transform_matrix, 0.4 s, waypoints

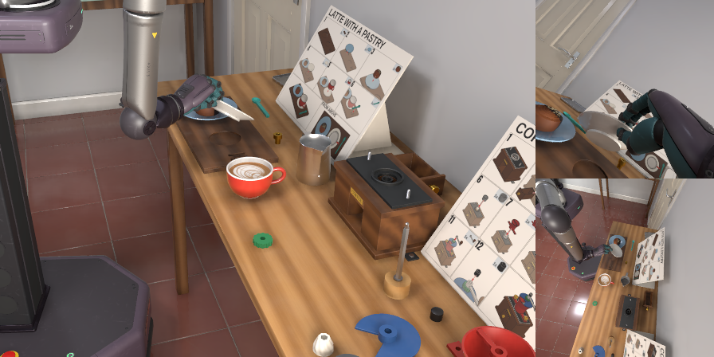R 461 -20 897, 58 57 -59, 42 41 81, 0, tips 16 42 122, 23 55 126, 6 54 126, -10 43 56, -22 42 50. Base. Camera 463 -1392 1488, 8 86 -50, 100 -8 3
matrix: -0.697 0.423 0.578 0.461 0.717 0.408 0.566 -0.020 0.004 0.809 -0.588 0.897; gripper: 0.000; thumb: 0.016 0.042 0.122; index: 0.023 0.055 0.126; middle: 0.006 0.054 0.126; ring: -0.010 0.043 0.056; little: -0.022 0.042 0.050
base: 0.000 0.000 0.000

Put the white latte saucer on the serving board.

matrix: -0.712 0.414 0.567 0.448 0.702 0.417 0.577 -0.051 0.002 0.809 -0.588 0.844; thumb: 0.017 0.070 0.107; index: 0.019 0.034 0.116; middle: 0.005 0.035 0.114
